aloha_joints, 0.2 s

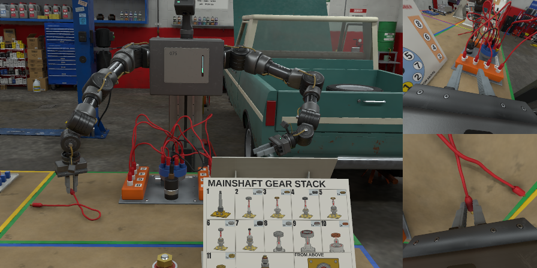R joints 76 20 -129 25 -65 29 -104, 606 -448 55, -12 -7 -99, 49 -87 0, 15. L joints 62 60 -94 83 -14 49 -132, 527 291 184, 15 -94 -32, -99 -15 0, 34. Torso joints 923. Base. Camera 2130 -23 697, -96 5 -26, 4 100 2
[1.081, 1.054, -1.645, 1.450, -0.249, 0.860, -2.309, 0.31, 1.332, 0.350, -2.245, 0.438, -1.133, 0.506, -1.822, 0.14, 0.923, 0.000, 0.000, 0.000]

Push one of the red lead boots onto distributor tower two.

[1.081, 1.055, -1.644, 1.451, -0.250, 0.859, -2.309, 0.31, 1.333, 0.349, -2.242, 0.437, -1.137, 0.505, -1.825, 0.00, 0.923, 0.000, 0.000, 0.000]
